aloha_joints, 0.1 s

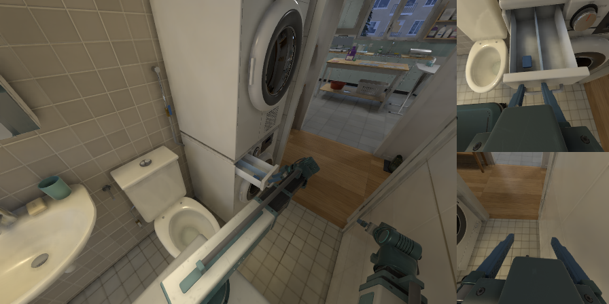R joints 4 9 4 0 -45 0, 631 -209 836, 70 -4 -71, -7 -100 0, 80. L joints -7 80 99 -36 -94 96, 625 240 814, 0 60 -80, 100 0 0, 35. Torso joints 516. Camera 27 55 1478, 59 51 -63, 65 -76 0
[-0.123, 0.080, 0.099, -0.634, -1.644, 1.672, 0.44, 0.068, 0.009, 0.004, 0.006, -0.791, -0.003, 1.00, 0.516]

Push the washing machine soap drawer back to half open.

[-0.075, 0.078, 0.097, -0.640, -1.615, 1.632, 0.44, 0.068, 0.009, 0.004, 0.005, -0.792, -0.003, 1.00, 0.516]
